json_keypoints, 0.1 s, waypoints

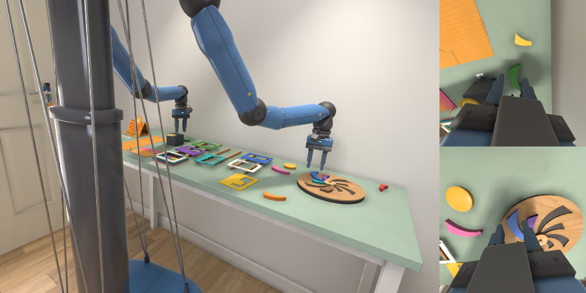R 435 -589 57, 0 0 -100, -6 -100 0, 40. L 637 176 65, 0 1 -100, 81 -58 -1, 37. Base. Camera -563 -552 379, 89 35 -28, 38 -92 6
{"right": {"points": [435.1, -588.4, 177.3, 436.8, -558.9, 57.2, 432.9, -618.7, 57.4]}, "left": {"points": [637.8, 175.4, 185.4, 660.7, 159.4, 65.2, 614.2, 192.8, 65.5]}, "base": [0.0, 0.0, 0.000]}

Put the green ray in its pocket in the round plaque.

{"right": {"points": [435.4, -588.5, 176.7, 437.1, -558.9, 56.6, 433.2, -618.7, 56.8]}, "left": {"points": [637.0, 173.2, 166.0, 662.0, 158.2, 46.1, 614.1, 189.6, 45.9]}, "base": [0.0, -0.1, 0.000]}
